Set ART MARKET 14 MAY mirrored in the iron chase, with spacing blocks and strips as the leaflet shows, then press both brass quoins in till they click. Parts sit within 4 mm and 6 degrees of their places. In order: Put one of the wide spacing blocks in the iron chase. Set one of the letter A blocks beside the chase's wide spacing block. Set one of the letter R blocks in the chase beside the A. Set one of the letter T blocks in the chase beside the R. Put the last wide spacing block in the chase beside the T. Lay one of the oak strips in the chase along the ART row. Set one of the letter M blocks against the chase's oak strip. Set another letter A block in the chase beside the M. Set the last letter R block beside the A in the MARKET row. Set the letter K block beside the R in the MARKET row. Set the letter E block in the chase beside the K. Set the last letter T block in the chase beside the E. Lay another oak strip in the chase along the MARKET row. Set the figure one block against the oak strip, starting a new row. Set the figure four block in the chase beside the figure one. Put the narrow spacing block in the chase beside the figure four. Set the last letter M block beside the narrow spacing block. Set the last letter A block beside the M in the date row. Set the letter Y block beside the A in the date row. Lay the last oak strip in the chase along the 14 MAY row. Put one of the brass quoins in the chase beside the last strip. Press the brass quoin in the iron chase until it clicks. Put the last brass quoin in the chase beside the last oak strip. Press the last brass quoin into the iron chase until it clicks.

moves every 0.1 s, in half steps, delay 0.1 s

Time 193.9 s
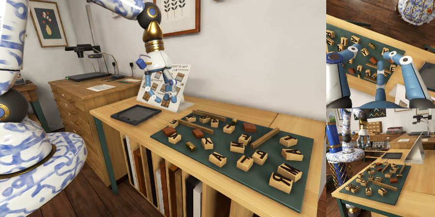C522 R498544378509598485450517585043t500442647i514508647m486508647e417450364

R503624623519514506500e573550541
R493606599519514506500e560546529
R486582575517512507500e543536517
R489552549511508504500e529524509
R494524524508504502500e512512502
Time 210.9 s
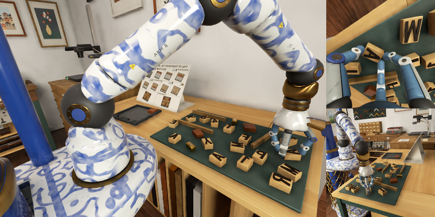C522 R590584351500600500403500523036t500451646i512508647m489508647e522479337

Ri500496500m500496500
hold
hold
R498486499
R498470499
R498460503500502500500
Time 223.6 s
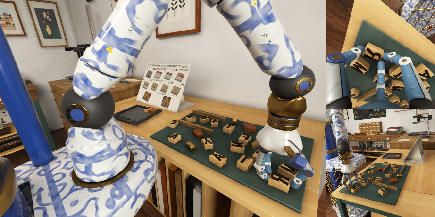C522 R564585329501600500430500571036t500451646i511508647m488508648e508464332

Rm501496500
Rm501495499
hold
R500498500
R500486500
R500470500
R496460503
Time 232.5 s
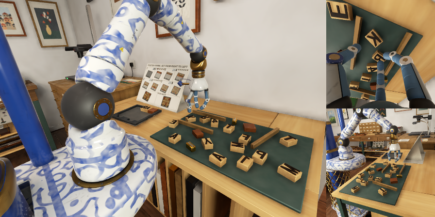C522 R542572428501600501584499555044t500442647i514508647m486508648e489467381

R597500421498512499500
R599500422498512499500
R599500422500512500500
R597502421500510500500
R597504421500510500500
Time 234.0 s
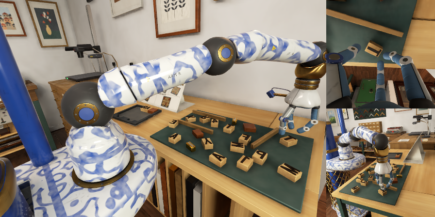C522 R613576370499600500596501528044t500442647i514508647m486508648e533510356

hold
hold
hold
R500512500
R500524500
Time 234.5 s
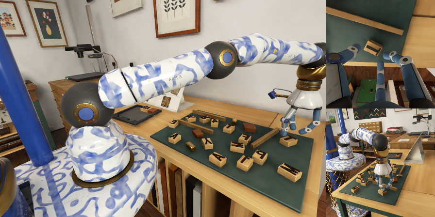C522 R614577370500600500596500528044t500442647i514508647m486508648e534511356

R502528501
R502528501
R501524498
R500514500
R500504500
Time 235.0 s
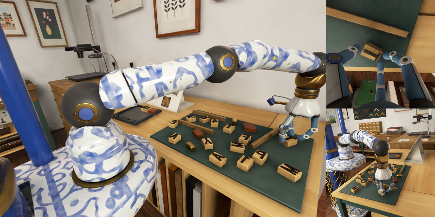C522 R614584370499600500596500528044t500442647i514508647m486508648e534514356

hold
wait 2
Rt500507500i498499500m503499499
hold
Rt500507500
Rt500506500i498499500m502498500
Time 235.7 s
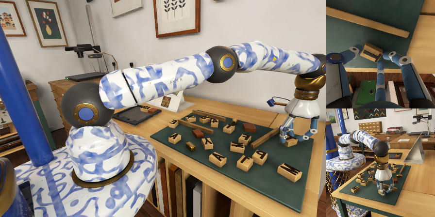C522 R614585370500600500596500528038t500447647i512507647m488507648e534514356

Rt500507500m502498500
hold
Ri499498500m502497499
Rt500505499i499497500m503495498
Ri500496500
Ri499495499
Ri497495498m502495498
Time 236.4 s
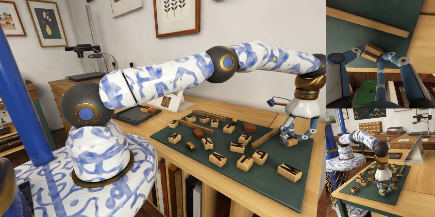C522 R614585370500600500596500528035t500450647i512507648m490507648e534514356

hold
R500498500
R500484500
R498470499
R496460503
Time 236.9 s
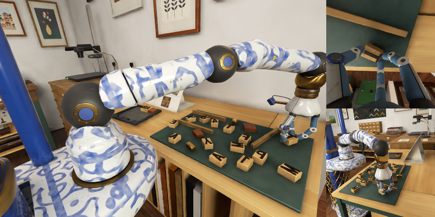C522 R614582370500600500596500528034t500449647i511506648m490506647e534513356

R492458507
R483466514498498499500
R468476524500496500500
R447482541500494500500
R430486555500492500500
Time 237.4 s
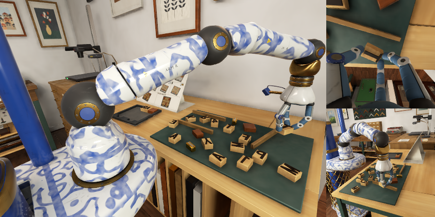C522 R609574374500600500595500530034t500449647i511506648m490506647e530501358

R415488567499490502500
R406490574499490502500
R405492575499490502500e435440542
R403492574499490502500
R403494574499490502500
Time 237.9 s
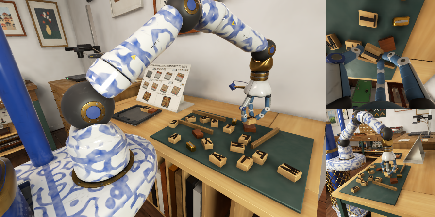C522 R584571394501600500592499539034t500449647i511506648m490506647e514480369

R405496575499488502500
R404498577501488503500
R404498577501490503500
R403496574499490502500
R403498574499488502500
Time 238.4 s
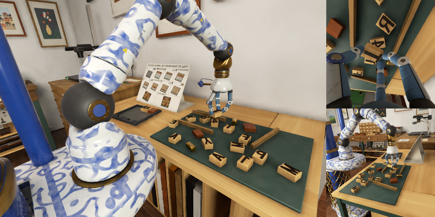C522 R558570415501600500588500548034t500449647i511506648m490506647e498469377

R404500577502488501500
R405500575502490501500
R403500574499490502500
R405502575499490502500
R405502575500490500500
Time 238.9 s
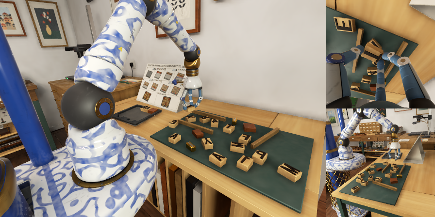C522 R531570436500600499582500557034t500449647i511506648m490506647e485466384

R406502574502488501500
R404504573501488503500
R402504576499490502500
R402504576500490500500
R403506574502488501500
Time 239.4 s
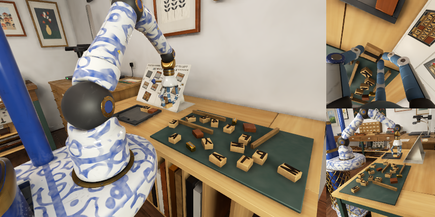C522 R504572457500600499576500566034t500449647i511506648m490506647e474469392

R406506574502488501500
R405508575502490501500
R403510574502490501500
R407510572502490501500
R417512566502490501500
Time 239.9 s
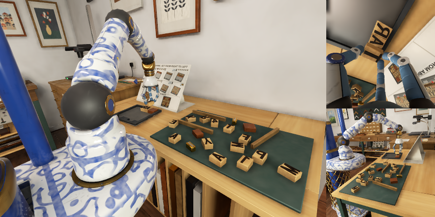C522 R478574478500600499568500573034t500449647i511506648m490506647e464479404

R430514555502492501500
R452514537502494501500
R469514522
R487508511
hold
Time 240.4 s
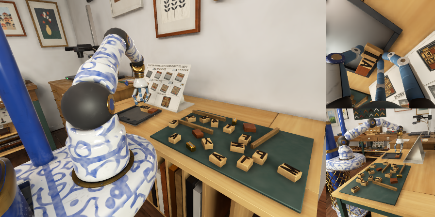C522 R463578489500600499564500577034t500449647i511506648m490506647e457492412

hold
R501500498
hold
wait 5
R502498501
hold
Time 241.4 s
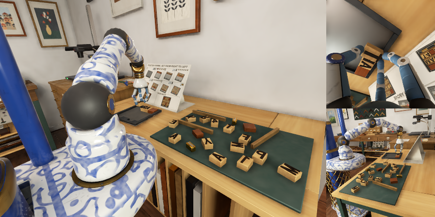C522 R463578490500600500564500577034t500449647i511506648m490506647e457492412

hold
hold
R502510501503500499500
R503522502
R503528502503500499500
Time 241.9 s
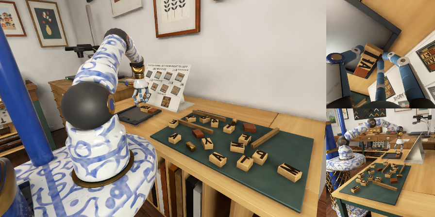C522 R464580490500600501564499577034t500449647i511506648m490506647e457493412

R502528501
R501520498
R501510498
R503504502
R507502504
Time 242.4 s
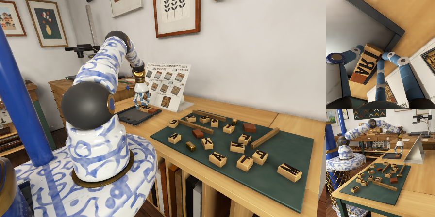C522 R464585490500600502564498577034t500449647i511506648m490506647e457494413

hold
hold
Rt500494500i502501500m498501500
hold
Rt500494500
Rt500494499
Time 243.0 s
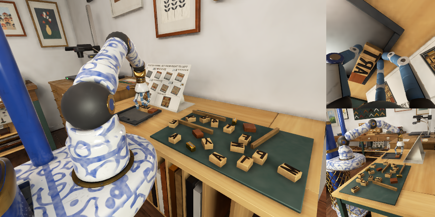C522 R465585491500600502564498577038t500444647i511506647m489506647e457495413

Rt500497500
Rt500499500
Rt500501500
hold
Rt500501500
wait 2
R500490500
R501480498m500500501
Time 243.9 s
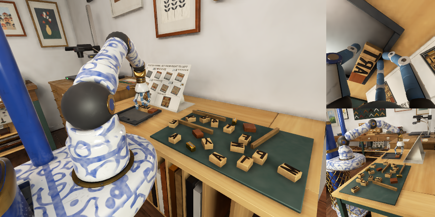C522 R465585490500600502564498577041t500441646i512506647m488506647e457495413

R504474497i500501500m499501500
R507474495500502500500i501501500
R518476487500506500500t500501500m498501500
R531478478500508500500i501501500m499501500
R550480464500512500500
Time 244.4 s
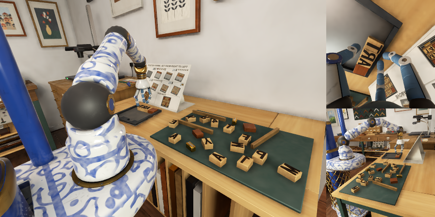C522 R468578488500600502567498575043t500441646i513507647m487507647e458490411

R570482450499518502500
R586484440499524502500
R594486434498526499500e526458466
R594488431498524499500
R594490431497524501500
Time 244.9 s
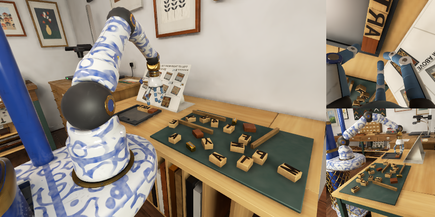C522 R490574473500600502580498560043t500442646i513508647m487507647e465478402

R597492433497526501500
R597492433498526499500
R595492432498526499500
R595496432498526499500
R595496432500524500500
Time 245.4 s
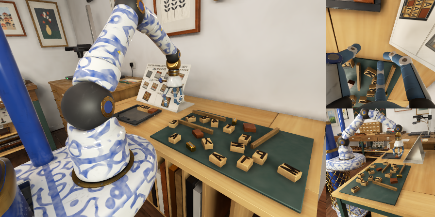C522 R516572453500600501592499538043t500442646i513508647m487508647e475471394

R594496431499524502500
R596496430498526499500
R598498431498526499500
R595498432500526500500
R596500430500526500500
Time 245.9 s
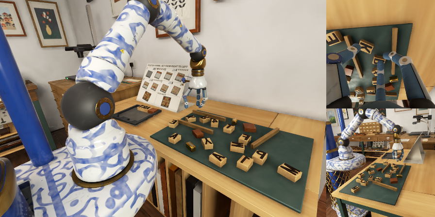C522 R543571434500600501599500515043t500442646i513508647m487508647e487470387

R594502431498524499500
R595502432498526499500
R595502432500526500500
R595504432501524498500
R596506430499526497500
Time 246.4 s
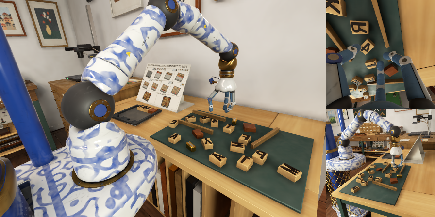C522 R569572415500600501599500490043t500442646i513508647m487508647e501476382

R593508433498526499500
R583510441500522500500
R570512450501518498500
R547514465501512498500
R531514478499508497500
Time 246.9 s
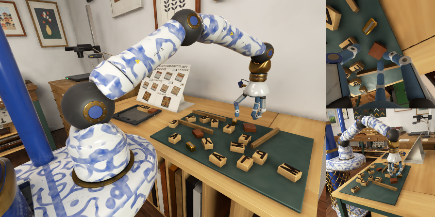C522 R592575398500600500595500469043t500442646i513508647m487508647e516488376

R515508490
hold
hold
hold
R500500500
hold
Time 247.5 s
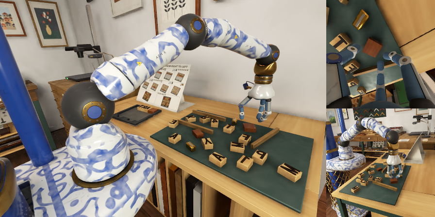C522 R594576396501600500594499467043t500442646i513508647m487508647e519491374

hold
R497516496502502501500
R495532493
R498534495
R498530499
R499522502
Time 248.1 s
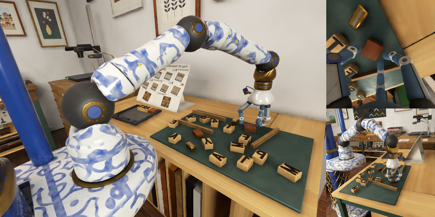C522 R594583395500600500594500466043t500442646i513508647m487508647e520493375

R500514500500500500500
R500506500
hold
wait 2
Rt500507500i498499500m502499500
hold
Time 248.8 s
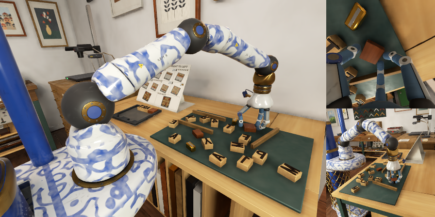C522 R594585395500600500594500466043t500442646i513508647m487508647e520494375

Rt500507500
Rt500505500i497499499m502499500
Rt500505500i497498499
Rt500505500
Ri498497500m502498500
Ri499496499m502497499
Ri499495499m502496499
Ri498495498m503495498
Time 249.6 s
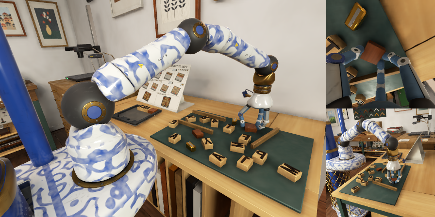C522 R594585395500600500594500466034t500449646i510507648m489507648e520494375

Ri497495498
R500500500
R500498500
R500484500
R500468500
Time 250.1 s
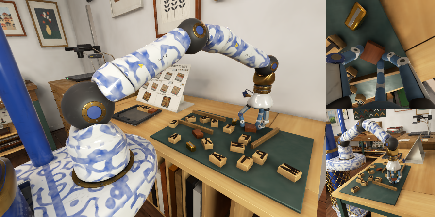C522 R594585395500600500594500466033t500448647i510505647m490505648e520494375

R496460503
R493458505499498502500
R482466511499496502500
R470476520500494500500
R450484536500488500500
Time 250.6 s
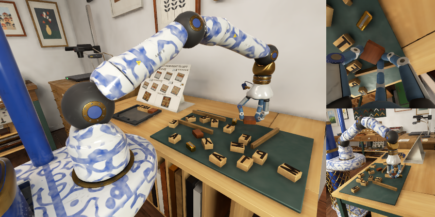C522 R592575397500600500595500468033t500448647i510505647m490505647e517489375

R430486550500482500500
R417488562500478500500e444458531
R410490567499476502500
R406492569499476502500
R405492568499478502500
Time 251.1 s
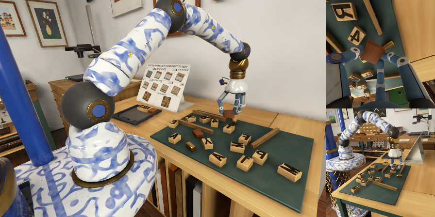C522 R573572411500600500599500485033t500448647i510505647m490505647e504478381

R405494568500476500500
R406496569500476500500
R406496569499476502500
R406496569501476503500
R405498568501476503500
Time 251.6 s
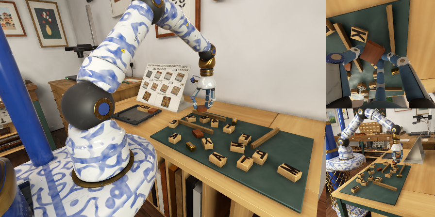C522 R546571431501600500600499508033t500448647i510505647m490505647e489471386

R406500566499478502500
R406498569500478500500
R407498567500476500500
R405500568502476501500
R407502567502476501500
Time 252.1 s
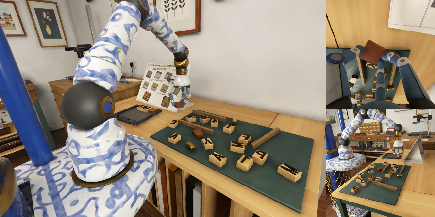C522 R520570450500600500595500530033t500448647i510505647m490505647e477470392

R406504569499476502500
R405504568499476502500
R405504568502476501500
R405504568502476501500
R405506568502476501500
